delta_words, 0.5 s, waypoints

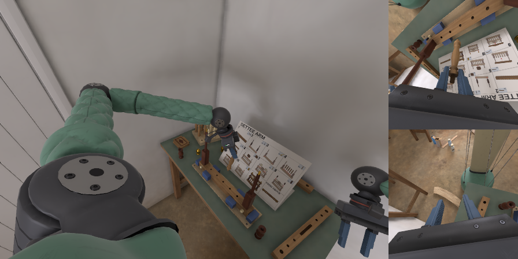R 482 585 165, -28 74 -61, -91 0 42, 46. L 188 556 525, 41 91 -10, 16 4 99, 21. Base. Camera 833, 0 62 79, 100 0 0

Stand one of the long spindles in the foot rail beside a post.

R right 0 L right 29 down 65 near 81 cw 20 tipright 7 close 21 B500500500
